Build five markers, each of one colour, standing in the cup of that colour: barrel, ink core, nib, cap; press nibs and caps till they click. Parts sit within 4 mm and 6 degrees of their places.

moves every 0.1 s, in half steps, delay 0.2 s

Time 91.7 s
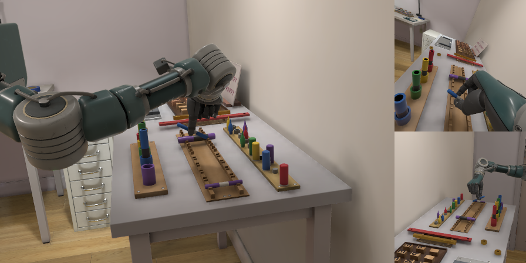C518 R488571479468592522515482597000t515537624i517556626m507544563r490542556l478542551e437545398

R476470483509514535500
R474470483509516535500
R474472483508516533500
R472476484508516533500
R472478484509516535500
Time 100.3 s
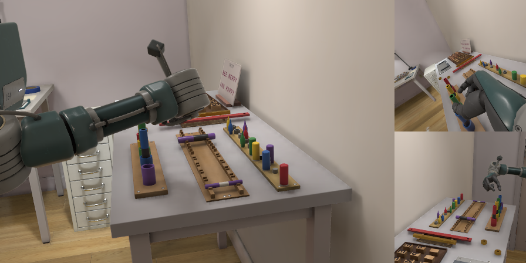C518 R468559471428550548554496584014t515526624i515567626m506543574r490540566l479539560e422547384

R516508550493482464500
R516510551493484464500
R517512553491484465500
R515514554491484465500
R516516556493484464500e533492538
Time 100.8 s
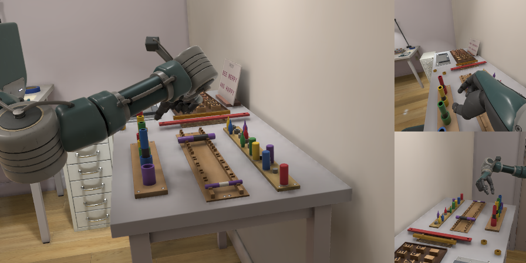C518 R473562483442574534537487592014t515526624i515567626m506543574r490540566l479539560e432547393

R516518556493484464500
R515518554493484464500
R513518555491484465500
R513518553491484465500
R512520551493482464500
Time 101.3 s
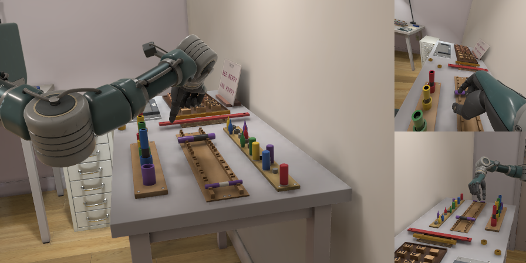C518 R479568498468593519515485598014t515526624i515567626m506543574r490540566l479539560e442545406

R511520547493482464500
R510520543493484464500
R508520539493484464500
R507520536493484466500e511494522
R504518532492484467500
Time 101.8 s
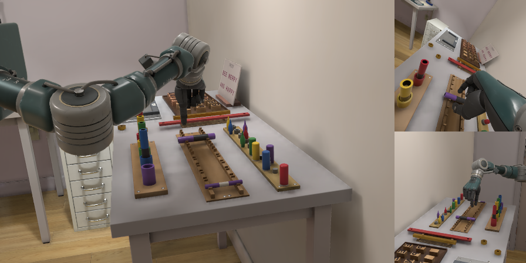C518 R484574510497600510495490599014t515526624i515567626m506543574r490540566l479539560e447545415

R502518527492486469500
R500518519495490477500
R500516513498494486500
R500510506499496492500
hold
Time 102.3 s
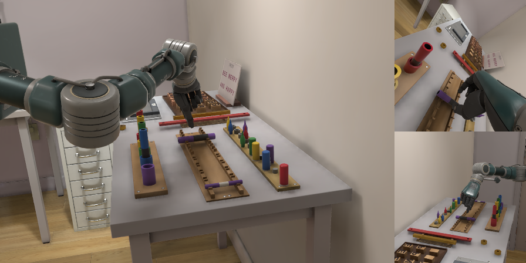C518 R486579517521598505482499598014t515526624i515567626m506543574r490540566l479539560e448544418

R498500501500500500500
hold
hold
R498508501
R496520499498502501500
R497536499
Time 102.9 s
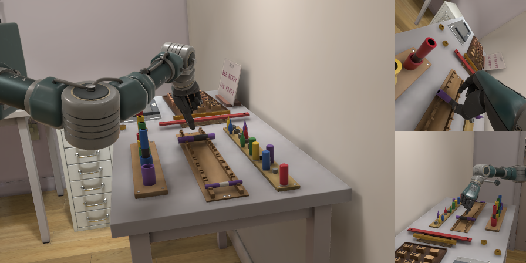C518 R487580517524597505480500598014t515526624i515567626m506543574r490540566l479539560e448544419

R498542501
R498536501
R496524501
hold
R499502503
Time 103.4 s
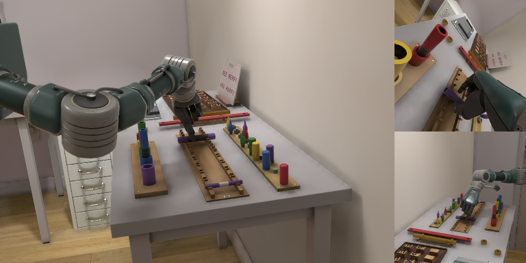C518 R486589517524597504481500598014t515526624i515567626m506543574r490540566l479539560e447549418

R499500503t500501500i500497500
Rt500505500i500493500
hold
Rt500505500i500492500
Rt500505500i501493500
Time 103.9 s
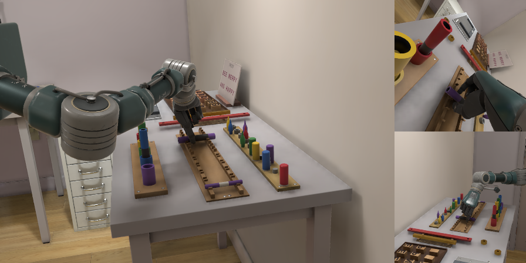C518 R486590517524597504481500598008t515530624i515562626m506543574r490540566l479539560e447549419

Rt501503499i501495498
Rt501507498i502491497m500500498r500500498l500500498
Rt501510496i502489495m500500497r500500497l501500497
Rm500500497
R498488501t501511497i502489496m500500497r500500497l501501497
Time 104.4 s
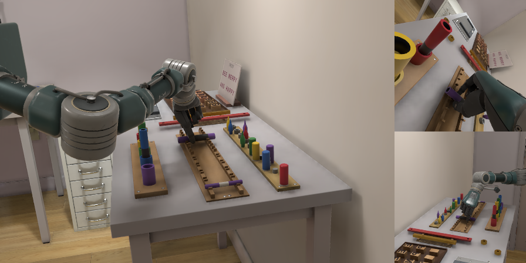C518 R486590517524597504481500598006t515531624i516559626m506544573r490540565l479539559e447549419

R498472501m500500497r500500497
R499462496502502508500i501489497m500500497l500500498
R498462488505508522500m500500497r500500497l500500498
R499468477507514529500
R499474471508516533500m500500497r500501497l500501498
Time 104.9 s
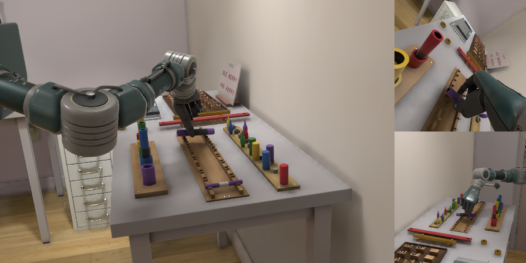C518 R486585516520598505483498598005t515531624i516559626m506544568r490540560l479539555e447547418

R497478465509516535500e491496478
R495478459509516535500
R494478454509516535500m500501498r500501499l500501499
R494478449509516535500
R493478446508514533500
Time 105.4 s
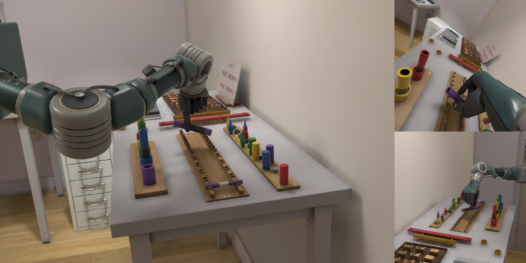C518 R485577505487598514502487599005t515531624i516559626m506544565r490541557l478541552e444547411

R492478444508514533500m500500499r499501499l500501499
R489480440509516535500
R488480437509516535500
R488482435509516535500
R488482437509516535500e471500461
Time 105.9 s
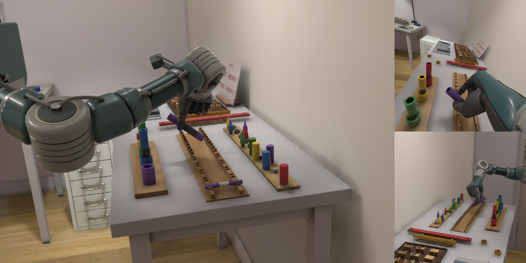C518 R482571490460588526521482596006t515531624i516559626m506545563r490542556l478542551e438548402

R484484438509514535500e471496461
R484486438509514535500
R482488438509516535500
R482488438508516533500
R479490442508514533500
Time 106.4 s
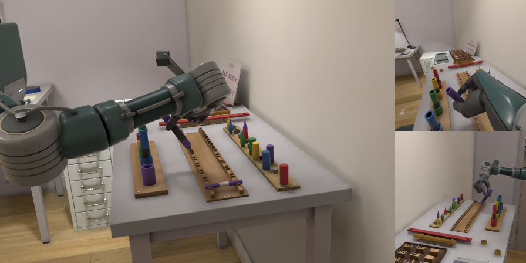C518 R478566473439568540541484590006t515531624i516559626m506545563r490542556l478542551e429548391

R479492448509514535500
R478496452509516535500
R477498455509516535500
R476500459508514533500
R476504466508514533500
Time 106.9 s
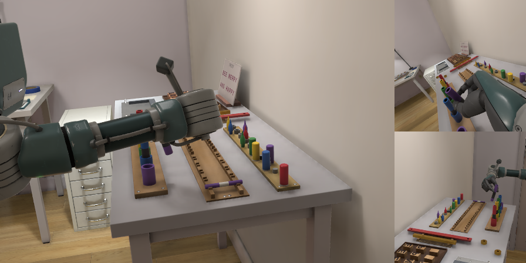C518 R472564458428543555557492582006t515531624i516559626m506545563r490542556l478542551e418549382

R474508472507512527500e465492476
R471510480505508517500
R478506490
R489502499501500502500
hold
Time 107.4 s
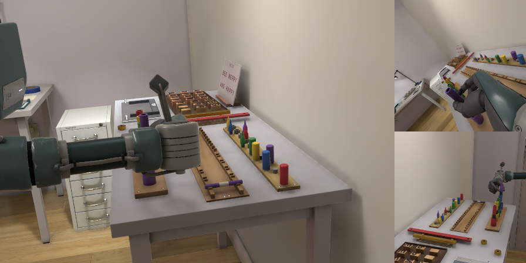C518 R466565452427525563565500576006t515531624i516559626m506545563r490542556l478542551e409548376

R499500503
hold
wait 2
R499500503497500499500
R499504503
R499506503497500499500
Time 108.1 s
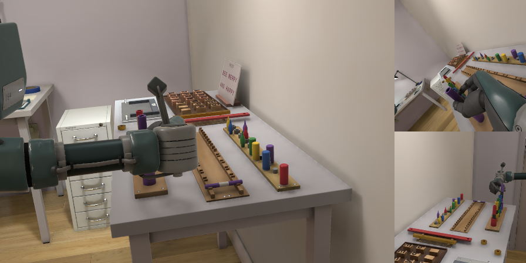C518 R466565452426525563565500576006t515531624i516559626m506545563r490542556l478542551e409548376

R499508503
R499508503
R499510503
R499510503
R499510503
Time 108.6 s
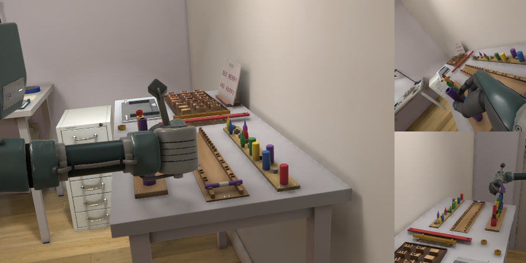C518 R466567452426526563565501576006t515531624i516559626m506545563r490542556l478542551e409549377

R498510501
R498510501
R497510503
R497510503
R498508501
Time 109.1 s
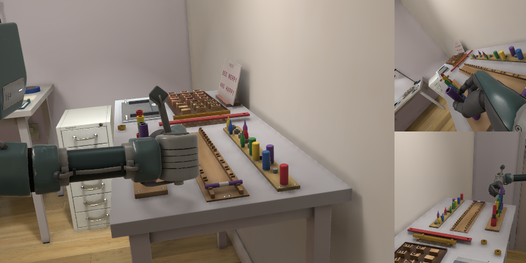C518 R466570452426526563565501576006t515531624i516559626m506545563r490542556l478542551e410550377

R498508501
R499510503
R499510503
R499510503
R497510503
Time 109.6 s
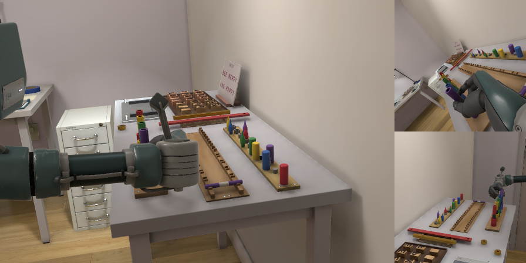C518 R466573452426526563565501576006t515531624i516559626m506545563r490542556l478542551e410551378

R497508503
R498508501t501508498i501493498r500501500
R498508501t500502500i500498500r500501500
R498508501t500499500i500501500r500499500
Rt500499500i500501500r500499500
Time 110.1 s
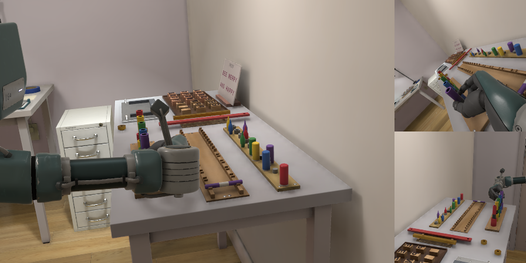C518 R466576452426526563565501576006t515531624i516559626m506545563r490543556l478542551e410552378

Rt500498499i500502499
Rt500498500i499502500
Rt500494500i499508500m500500502r500500502l500499501
Rt500496500i499507500m500498504r500500504l500498504
Rt500499500m500499507r500499503l501498506
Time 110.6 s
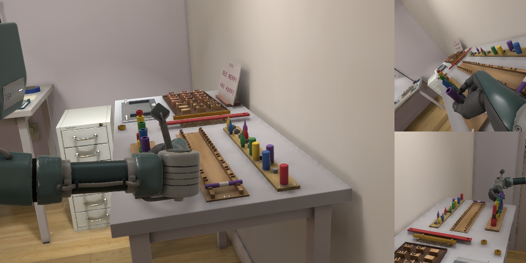C518 R466577452426526563565501576011t515528624i515562626m506545563r490542556l478542551e410552378

Ri500501500m500500504r500499506l501499504
R500496500t500505500i500495500m500500507r500499507l501499505
R506486494i501495499r500499505
R515474489499500498500t500508499i501491498m500500502r500500501l500500501
R521470487496494489500t501500500i500498500m500500502r500500501l500500501
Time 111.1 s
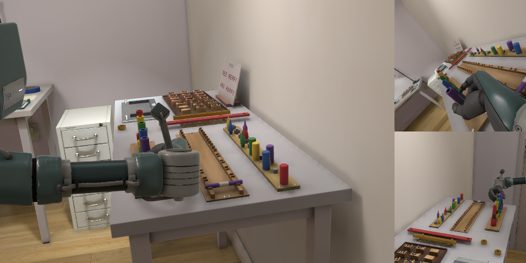C518 R466577452426526563565501576014t515526624i515567626m507544570r490540563l478540557e410552378

R524472488493488477500t500503499i500496499m499500500r500500499l501500500
R522480491490486470500t500498501i500502501m500500501r500500501l501500501
R520488496492484467500t500500501
R520490496491484465500
R522492497491484465500e528484514
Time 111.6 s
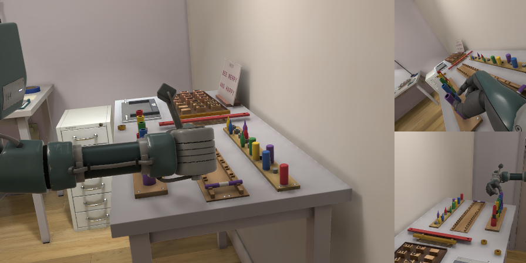C518 R472571448427539556560495580006t515531624i516561625m506543574r490540565l479539559e415550380

R522496497491484465500
R525498498491484465500
R526498496489484466500
R526498496489484466500
R527500498491484465500
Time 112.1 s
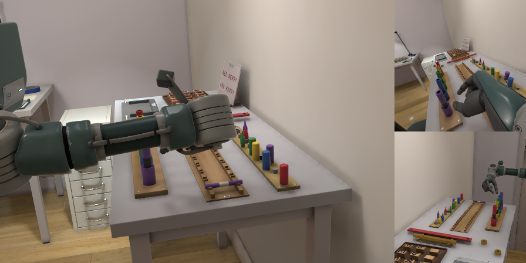C518 R480571446438568540542484590007t515531625i516563626m507543574r490540566l479539560e423546385

R527504498491484465500
R527504498491484465500
R526504496489484466500
R527506498489484466500
R525508498492486467500
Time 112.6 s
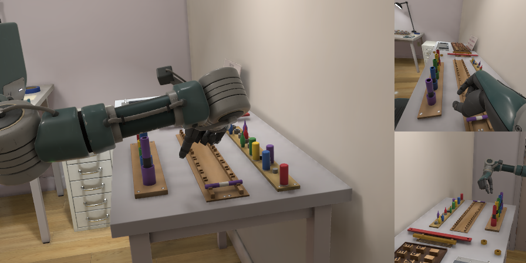C518 R489572444458587526522482596007t515531625i516563626m507543574r490540566l479539560e428544389

R522508497491486465500
R522508497491484465500e502490499
R520510498491484465500
R519510500491484465500
R515512500489484466500
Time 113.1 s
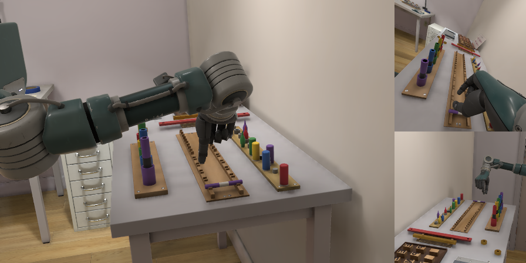C518 R496575442482597515505486599007t515531625i516563626m507543574r490540566l479539560e429543389

R512512498489484466500
R508512499492486467500
R506512500493486471500
R504512501493490477500
R503512501495494485500
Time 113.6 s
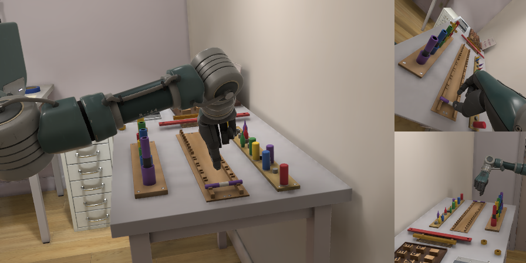C518 R502579442515599506486496599007t515531625i516563626m507543574r490540566l479539560e426544387

R501508502
hold
hold
hold
R499508503502498499500
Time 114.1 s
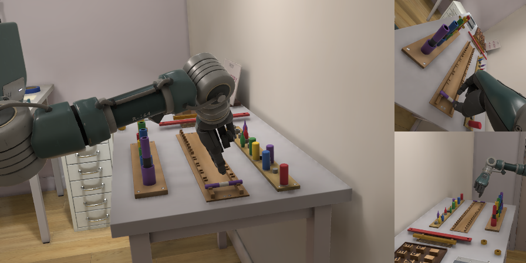C518 R503581441524597504482500598007t515531625i516563626m507543574r490540566l479539560e425545386

R499518504
R499532504
R499540503
R499536503
R498524501
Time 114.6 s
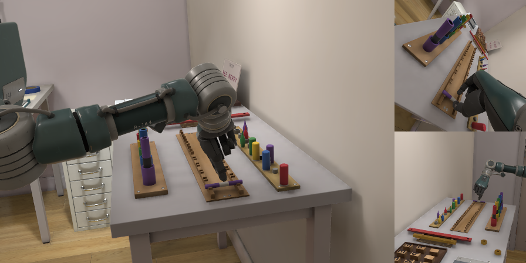C518 R504588442524597505481499598007t515531625i516563626m507543574r490540566l479539560e425547387

R498510501
hold
R499500503
Rt500507500i500494500
hold
Rt500507500i501494500
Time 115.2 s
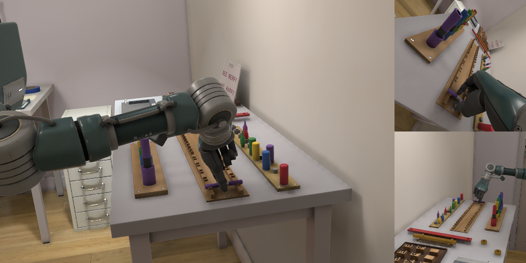C518 R504591442524597505481499598006t515532625i516562626m507543574r490540566l479539560e425549387

Rt500507500i501494500
Rt500505498i501495498
Rt500508496i501491496m500500498r500500498l500500498
Rt501511495i502489495m500500497r500500497
Rm500500497l501500497
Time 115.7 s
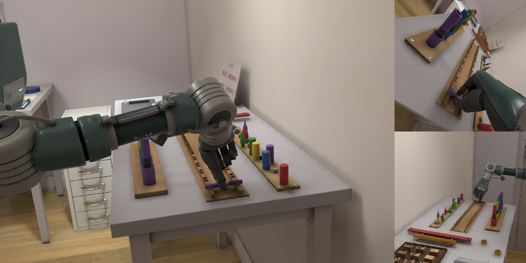C518 R504591442524597505481499598000t515537625i516557626m507543573r490540566l479539559e425549387

R498490501m500500497r500500497
R498474501m500500497r500500497l501500497
R497464503502504508500m500500497
R493464504507510521500m500500497r500500497l500500498
R494468506509514529500m500500497l500500498e521484512
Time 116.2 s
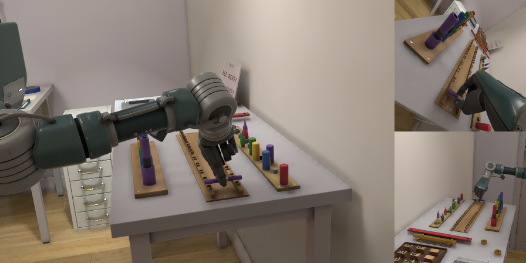C518 R503587442522597506482498598000t515537624i517556625m507544568r490540561l479539555e425547387

R492470507508514533500
R488470508509516535500t502511497m500500497r500501498l500501498
R484470509509516535500
R482468510509516535500
R480466511508514533500m500501499r500501498l500501499
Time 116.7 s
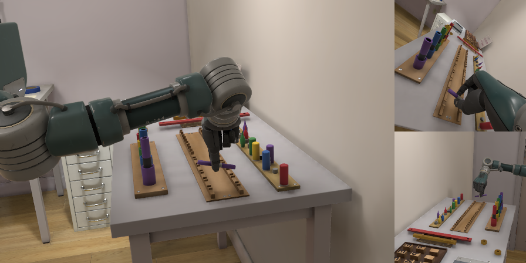C518 R500579443493599513498487599000t515537624i517556625m507544564r490541558l479540552e430544391

R478466509508514533500
R476466510509516535500
R474468510509516535500m500501499r499502499l500501499
R472468511508516533500
R470468512508516533500
